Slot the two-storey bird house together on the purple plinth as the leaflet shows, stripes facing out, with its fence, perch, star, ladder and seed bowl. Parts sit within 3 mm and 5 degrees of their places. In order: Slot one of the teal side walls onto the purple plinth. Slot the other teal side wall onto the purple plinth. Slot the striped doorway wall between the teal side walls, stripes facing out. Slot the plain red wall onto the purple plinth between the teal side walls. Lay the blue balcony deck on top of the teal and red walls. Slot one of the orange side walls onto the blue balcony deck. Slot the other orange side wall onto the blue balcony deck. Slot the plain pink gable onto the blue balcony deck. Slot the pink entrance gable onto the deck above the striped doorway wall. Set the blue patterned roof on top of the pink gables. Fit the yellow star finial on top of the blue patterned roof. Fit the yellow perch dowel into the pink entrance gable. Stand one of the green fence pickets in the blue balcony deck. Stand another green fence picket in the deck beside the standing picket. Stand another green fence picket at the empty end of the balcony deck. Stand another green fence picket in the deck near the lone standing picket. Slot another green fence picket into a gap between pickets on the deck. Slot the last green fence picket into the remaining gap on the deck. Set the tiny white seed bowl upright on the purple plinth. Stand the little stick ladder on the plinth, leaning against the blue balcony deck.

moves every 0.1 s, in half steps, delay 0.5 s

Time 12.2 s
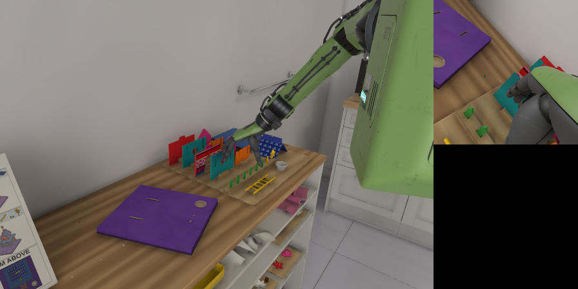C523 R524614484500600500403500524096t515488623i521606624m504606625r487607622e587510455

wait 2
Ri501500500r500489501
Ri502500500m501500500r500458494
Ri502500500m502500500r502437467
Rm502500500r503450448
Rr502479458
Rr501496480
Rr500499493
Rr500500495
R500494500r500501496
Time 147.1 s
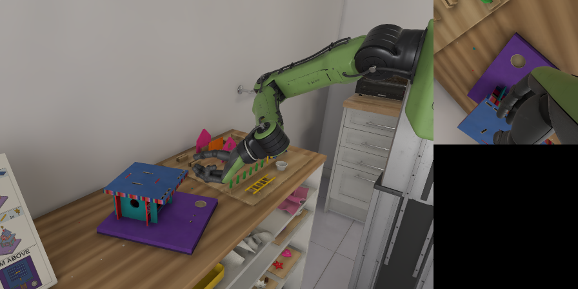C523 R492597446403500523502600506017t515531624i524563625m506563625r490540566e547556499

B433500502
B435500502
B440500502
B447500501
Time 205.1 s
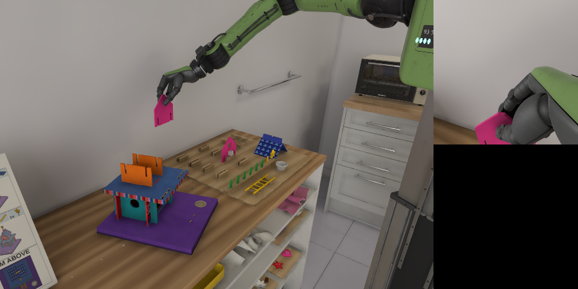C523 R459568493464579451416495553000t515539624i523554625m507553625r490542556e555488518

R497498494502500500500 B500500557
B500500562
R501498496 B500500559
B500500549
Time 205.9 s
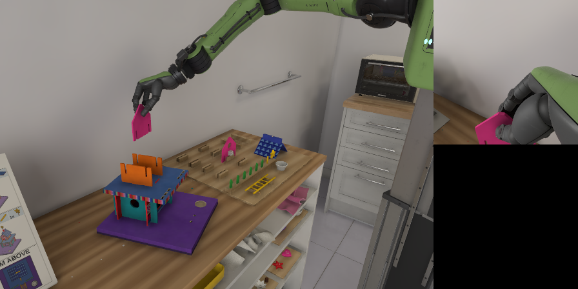C523 R447568459474580445407495536000t515539624i523554625m507553625r490542556e538488504

hold
hold
hold
hold
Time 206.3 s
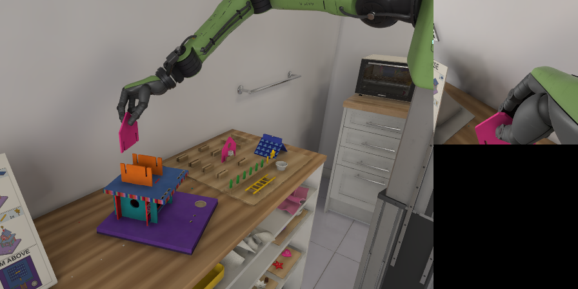C523 R444568444479580444404495529000t515539624i523554625m507553625r490542556e529488494

R500510500e500510500
R500524500e500524500
R500534500e500534500
R500528498e500528500
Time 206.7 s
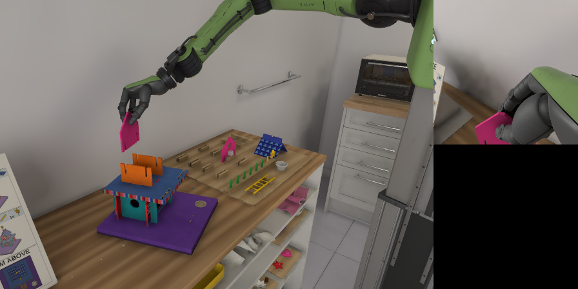C523 R444568445478580443404495529000t515539624i523554625m507553625r490542556e529488494

R500514498e500514500
hold
hold
hold
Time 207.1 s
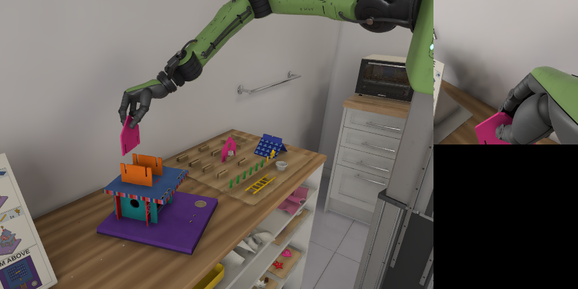C523 R445571445478580443404495529000t515539624i523554625m507553625r490542556e529491495

hold
hold
R500500498500502502500
hold
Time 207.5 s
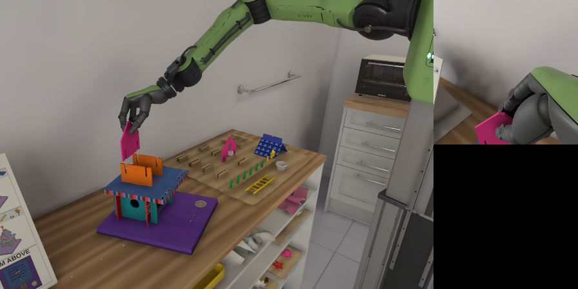C523 R444574445478580443404495529000t515539624i523554625m507553625r490542556e529494494

hold
hold
R500504500
R500516500e500516500
R500532500e500530498
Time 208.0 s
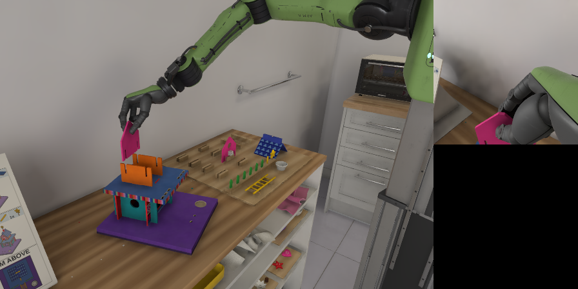C523 R444574445478579444405494529000t515539624i523554625m507553625r490542556e530495495

R500540500t500510497r500501500e498538498
R500536500e498536498
R500522498e500522498
hold
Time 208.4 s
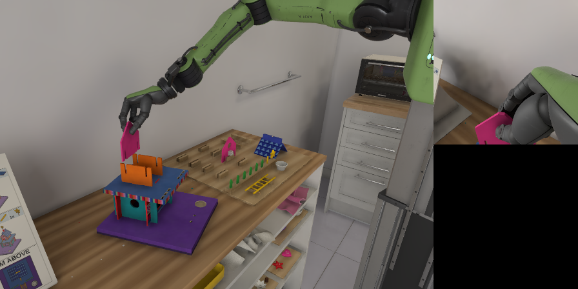C523 R444575445477579444405494530000t515539624i523554625m507553625r490542556e530495495

hold
hold
hold
hold
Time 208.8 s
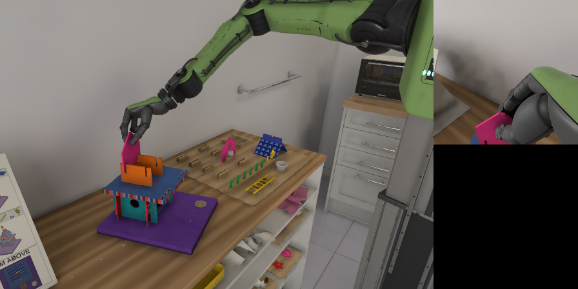C523 R444582445477579444405494530000t515539624i523553625m507553625r490543556e530502495

R500504500
R500512500e500512500
R500518500e500518500
R500516500e500516498
hold
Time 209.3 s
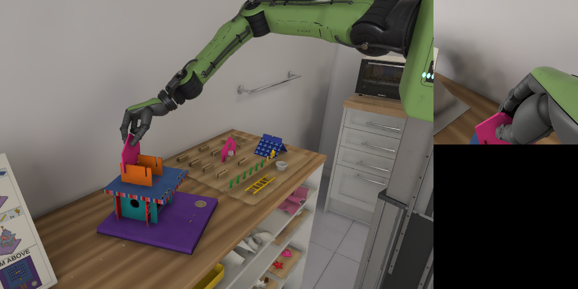C523 R444583445477579444405494530000t515539624i523553625m507553625r490543556e530503495

hold
hold
hold
hold
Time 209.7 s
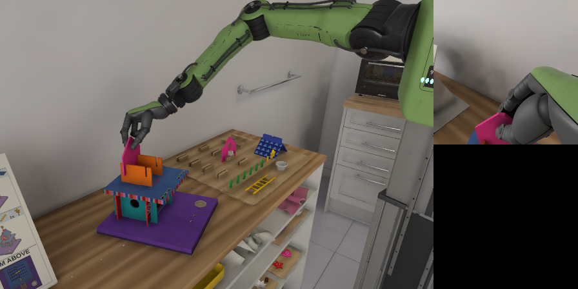C523 R444586445477579444405494530000t515539624i523553625m507553625r490543556e530506495

R500504500
R500516500e500514500
R500526500e500526498
R500530500e498528498
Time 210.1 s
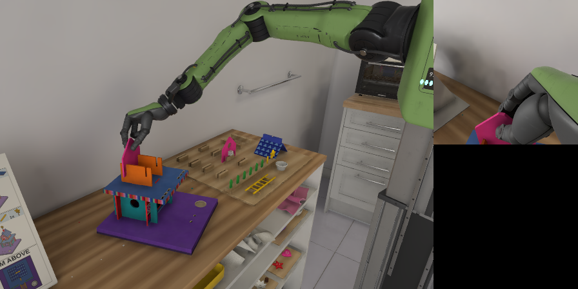C523 R444586445477579444405494530000t515539624i523553625m507553625r490543556e530507495

R500518498e498518498
R500506498
hold
hold
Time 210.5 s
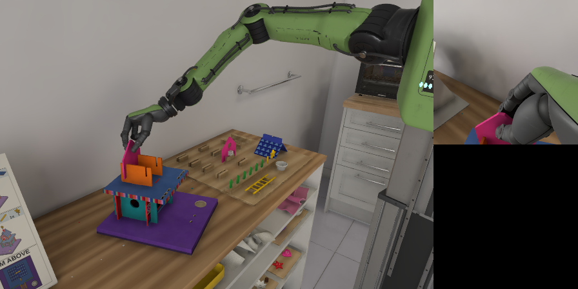C523 R444588445477579444405494530000t515539624i523553625m507553625r490543556e530508495

hold
Rt500507498i500497499m499496498
Rt500502500i500499500m500499500
Rt500499500i500501500m500501500
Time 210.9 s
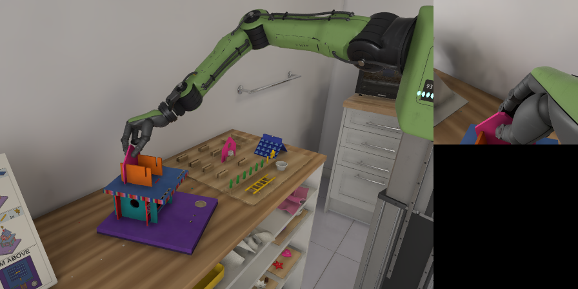C523 R444591445477579444405494530000t515539624i523554625m507553625r490543556e529512495

Rt500498500i499502500m500502500
Rt500497500i500504500m500504500
Rt500496500i500505500m500505500
Rt500494500i500507500m500507500r500498505
Ri500505500r500497506
Rr500498507
R500500500r500499505
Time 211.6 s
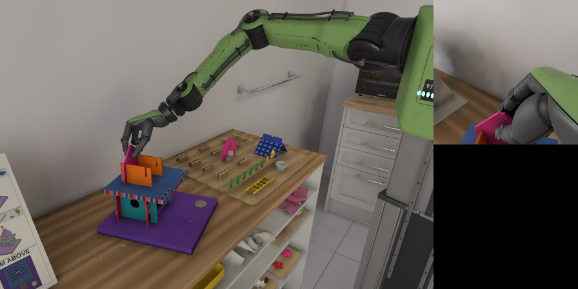C523 R444591445477579444405494530003t515537624i523555625m507555625r490543556e530512495

Rr500500504
hold
hold
R500498500
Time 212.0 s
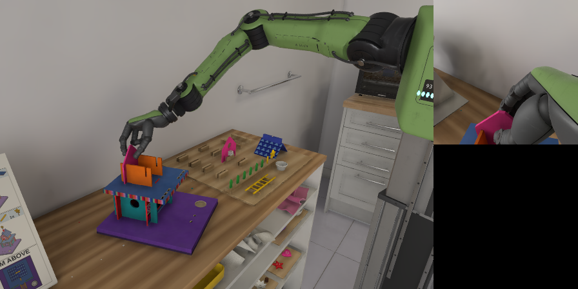C523 R444591445477579444405494530016t515532624i523562625m506562625r490541560e530512495

R500488500e498486498
R500472500e498470498
R502456500e500460500
R504452499e500456500
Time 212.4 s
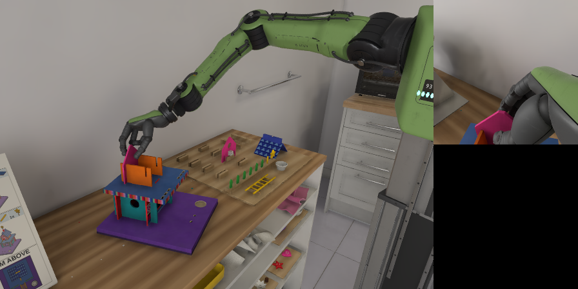C523 R444592445477579444405494530017t515531624i523563625m506563625r490540566e530512495

R504458499e500456500
R502472500e500470500
hold
hold
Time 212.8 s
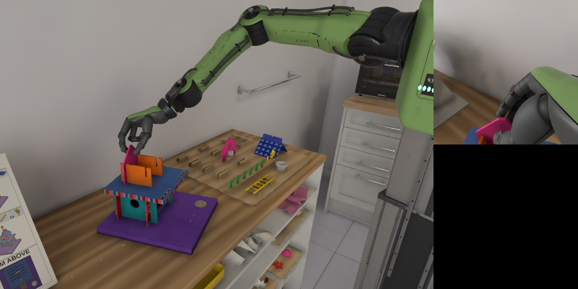C523 R444588445477579444405494530017t515531624i523563625m506563625r490540566e529509495

hold
hold
hold
R489478489500490500500
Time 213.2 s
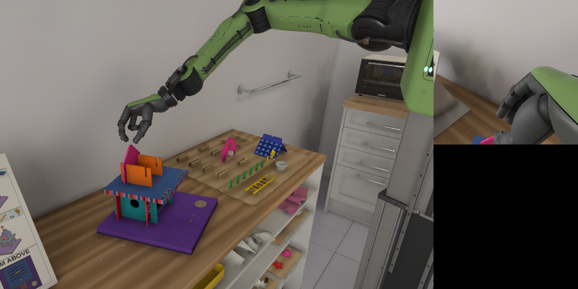C523 R445580445477579444405494530017t515531624i523563625m506563625r490540566e530501495

R477454479498482500500
R470430470494474503500
R469414468494468503500
R474404469496466501500
R482404472496468501500
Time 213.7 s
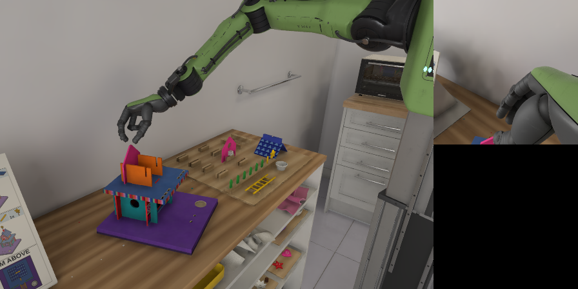C523 R444580445477579444405494530017t515531624i523563625m506563625r490540566e530501495

R491424479496476503500
R496450486498484502500
R499476494500492500500
hold
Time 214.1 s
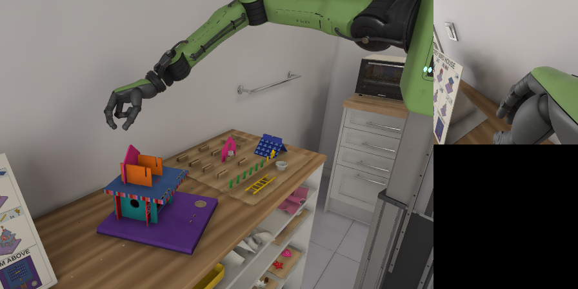C523 R439566439487577438401493512017t515531624i523563625m506563625r490540566e527494491

hold
hold
B502500505
B507500518
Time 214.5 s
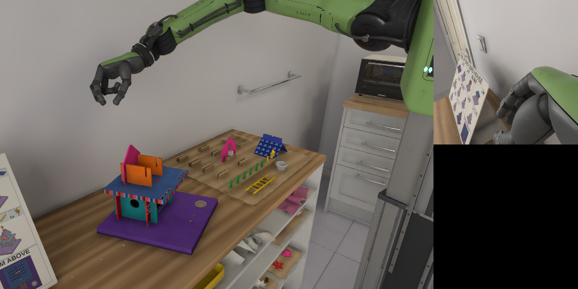C523 R437550434499576435400493493017t515531624i523563625m506563625r490540566e525487487

R499500496 B513500536
B518501552
R494502489 B522501561
R499500490 B522501561
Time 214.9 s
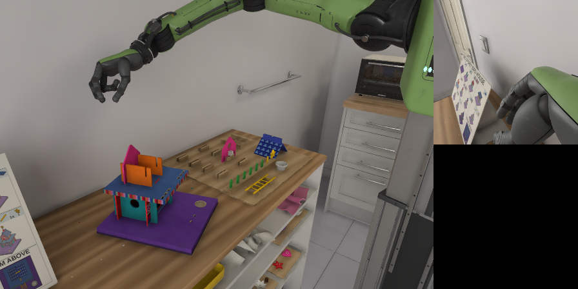C523 R437549434499576435401493492017t515531624i523563625m506563625r490540566e525486487

B520501553
B515501540
R505496507 B508500521
R501498510 B505500505
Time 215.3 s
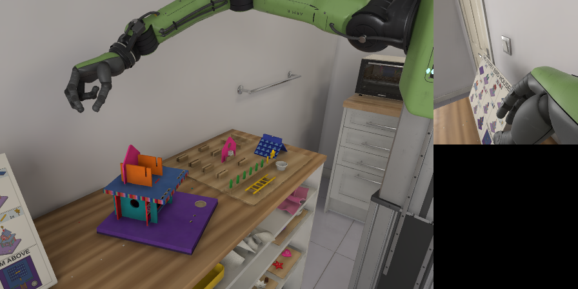C523 R431549407507576435402493481017t515531624i523563625m506563625r490540566e515486474

B512500498
B524500498
B537500500
R492506485 B547500501
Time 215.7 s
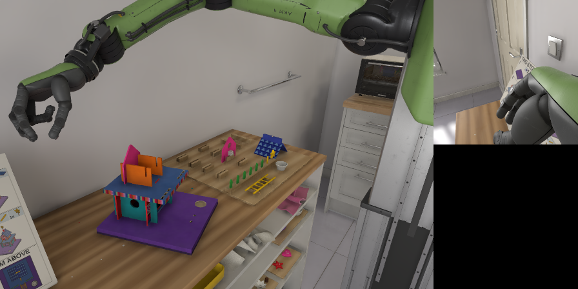C523 R428549372516576438406493467017t515531624i523563625m506563625r490540566e500486448

B555500501
B561500501
B564500501
B565500501
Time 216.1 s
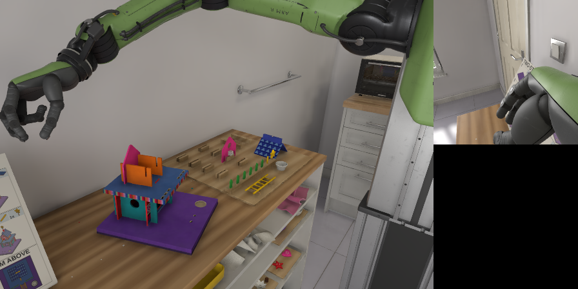C523 R425548369516576437406492467017t515531624i523563625m506563625r490540566e496486443

B563500501
B559500501
B553500500
B544500500
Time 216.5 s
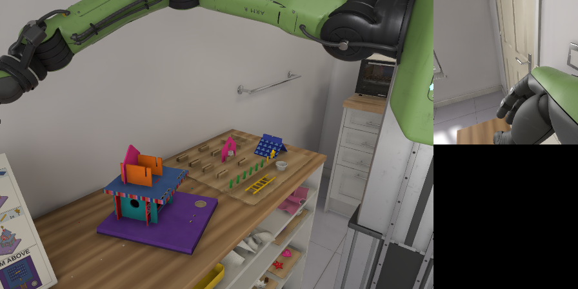C523 R409549347516576437406493467017t515531624i523563625m506563625r490540566e483486424

B534500500
B522500500
B510500500
B502500496
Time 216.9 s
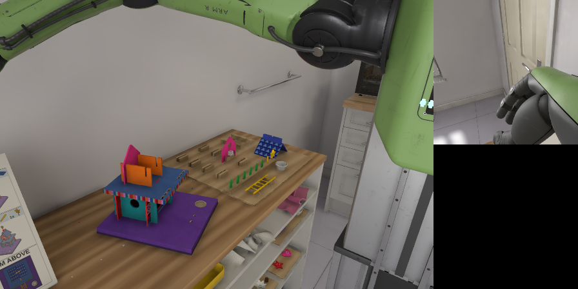C523 R393550325517576438406493466017t515531624i523563625m506563625r490540566e466486402

B499500488
B499500478
R500500502 B500500468
R498502500 B500500459
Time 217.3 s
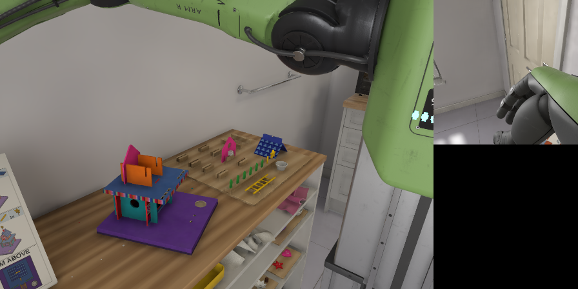C523 R385550314517576438406493466017t515531624i523563625m506563625r490540566e457486390

R498500502 B500500451
B500500444
R503498504 B500500437
B500500432
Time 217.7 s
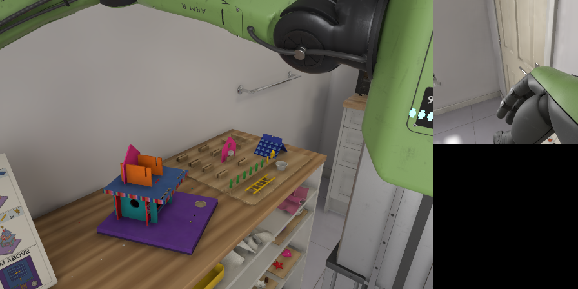C523 R385549324514576437405493470017t515531624i523563625m506563625r490540566e458486394

B500500427
R500500500 B500500423
B500500420
B500500419
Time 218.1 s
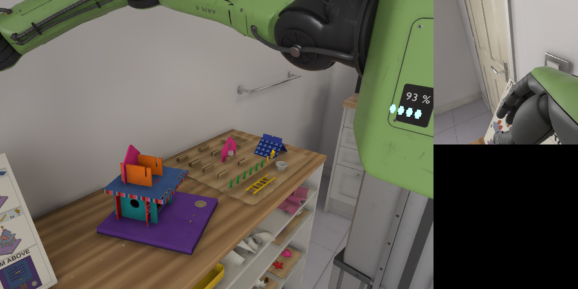C523 R383549354504576435401493485017t515531624i523563625m506563625r490540566e466487410

B500500418
B500500418
B500500420
B500500423
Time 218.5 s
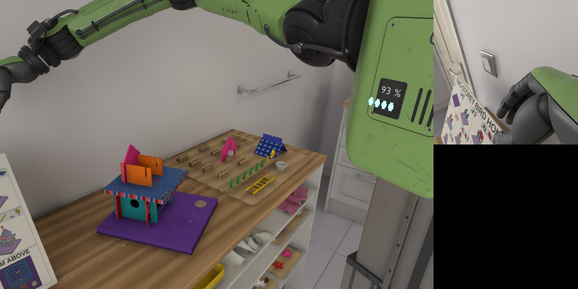C523 R390549397490576436401493508017t515531624i523563625m506563625r490540566e483487433

B500500427
B500500432
B500500438
B500500445
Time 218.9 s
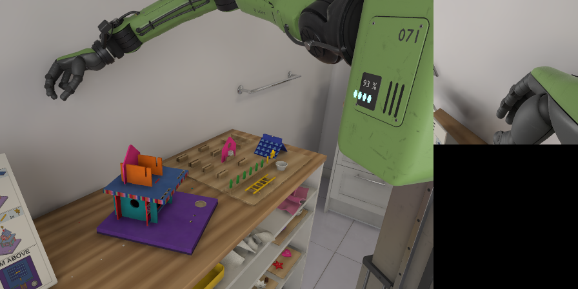C523 R408549442474576441405493532017t515531624i523563625m506563625r490540566e507487453

B500500452
B500500461
R497500496 B500500470
B500500479
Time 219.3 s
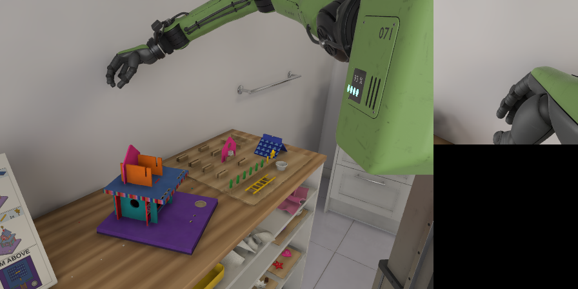C523 R433549476462576447414493551017t515531624i523563625m506563625r490540566e532487466

R497500496 B500500488
R497498496
R497498496
hold
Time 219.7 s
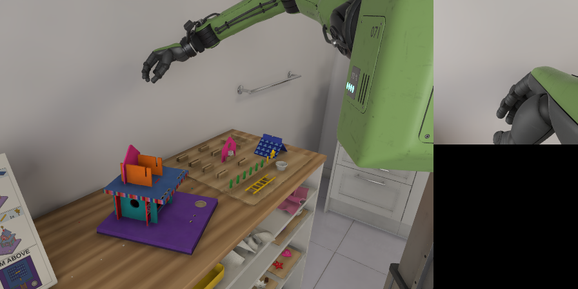C523 R452549494455576453422493562017t515531624i523563625m506563625r490540566e551487472

hold
hold
R512516513504500497500
R526534527507500495500
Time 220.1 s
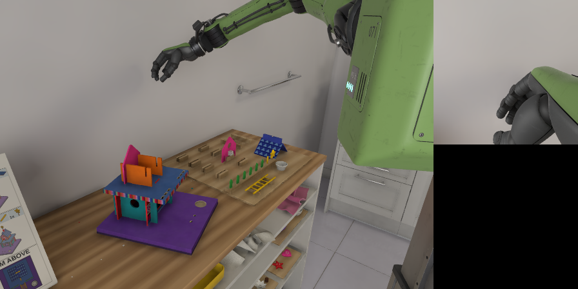C523 R456549498454576454424493565017t515531624i523563625m506563625r490540566e556487473

R538552539511502492500
R547560548515502490500
R555562549515502490500
R557560547515502488500
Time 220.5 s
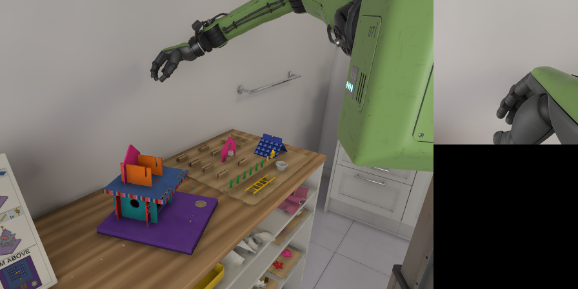C523 R456549498454576455424493564017t515531624i523563625m506563625r490540566e556486473

R560560544515500488500
R562558542515500488500
R564556542514500486500
R566554542514500486500
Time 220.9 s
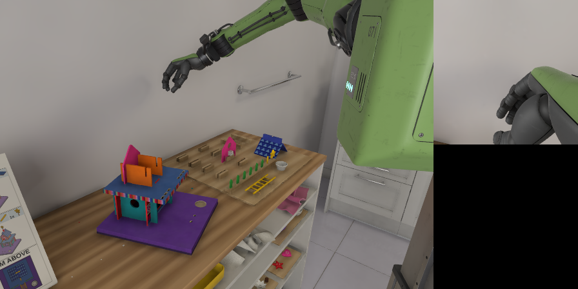C523 R465561507458583462424491564017t515531624i523563625m506563625r490540566e557491474

R570552539514500486500
R572550537514500486500
R573546535514500484500
R577544534514500484500
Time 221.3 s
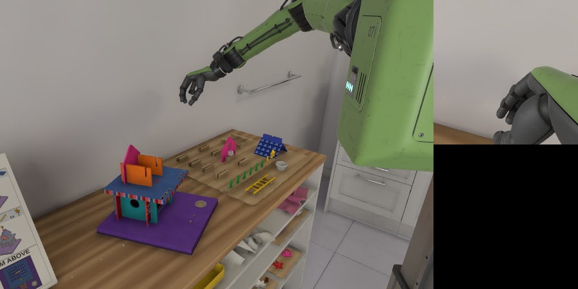C523 R478574517466589472424491564017t515531624i523563625m506563625r490540566e561497475

R579542532512498484500
R577538530512498484500
R560528524510498487500
R540518515507500491500
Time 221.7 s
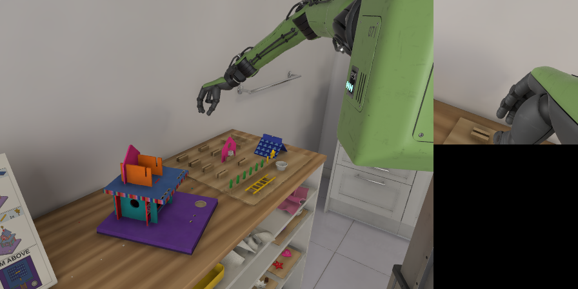C523 R494586526475595481423492563017t515531624i523563625m506563625r490540566e565502475

R519508506
R506502501
hold
hold
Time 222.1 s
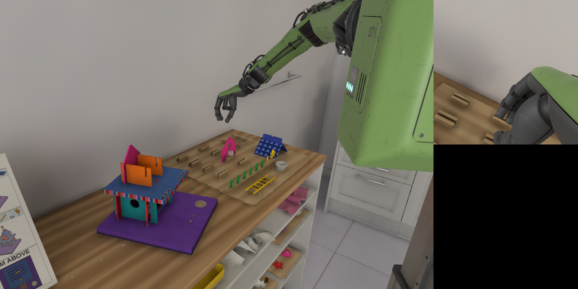C523 R511594534486599490421495561017t515531624i523563625m506563625r490540566e569507475

hold
R498510498e498508500
R498526498e500526500
R500540500e500540500
R500544502e500544500
R500538500e498538500
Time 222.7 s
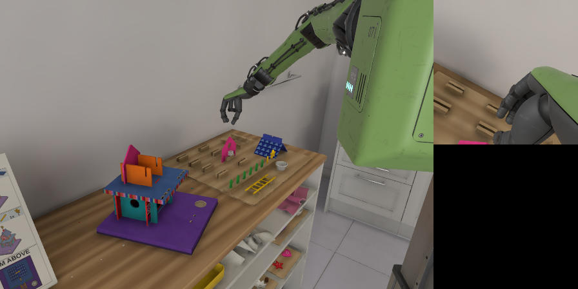C523 R515596535489599492421496561017t515531624i523563625m506563625r490540566e570508475

R498522500e498522500
hold
hold
hold
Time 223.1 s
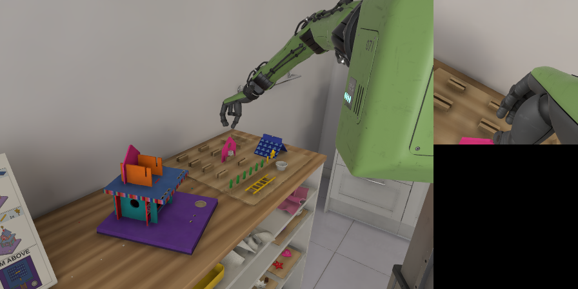C523 R515601535489599492421496561017t515531624i523563625m506563625r490540566e570513475

hold
hold
R506504499
R510506499
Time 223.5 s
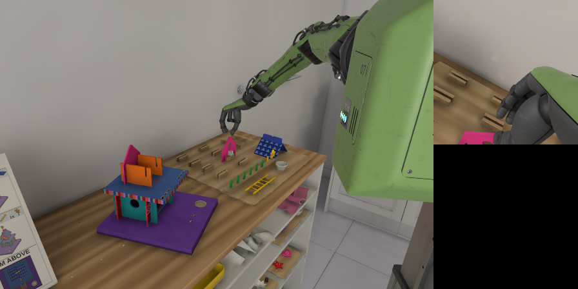C523 R514607535489599492421496561017t515531624i523563625m506563625r490540566e570518475

R508504499
hold
hold
hold
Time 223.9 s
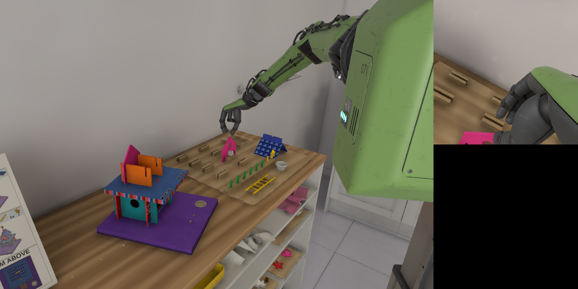C523 R515607535489599492421496561017t515531624i523563625m506563625r490540566e570518475

R500504500
R500518500e498516500
R500534500e498532500
R500540500e498538500
R498536500e498534500
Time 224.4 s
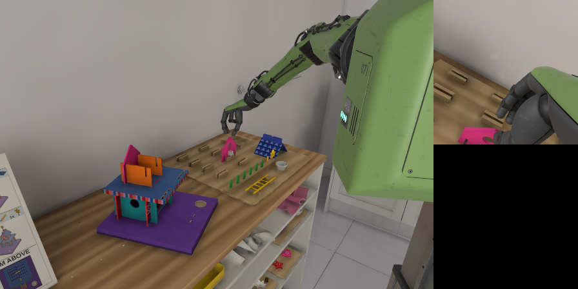C523 R516608535489599492421496561017t515531624i523563625m506563625r490540566e571519475

R500520500
hold
hold
R500500498
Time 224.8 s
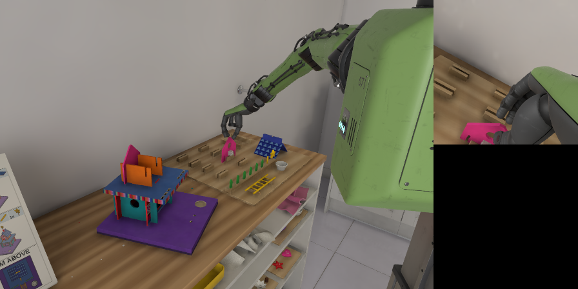C523 R516613535489599492421496561017t515531624i523563625m506563625r490540566e571523475

hold
Ri500499500m500499500
Rt500505500i500495500m500495500
hold
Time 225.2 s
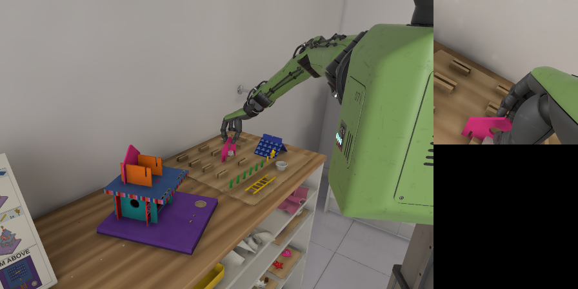C523 R516616535489599492421496561017t515531624i523563625m506563625r490540566e571528475

Ri500495500m500495500
Rt500504500i500495500m500495500
Rt500504500i500495500m500495500
Rt500504500i500494500m500495500
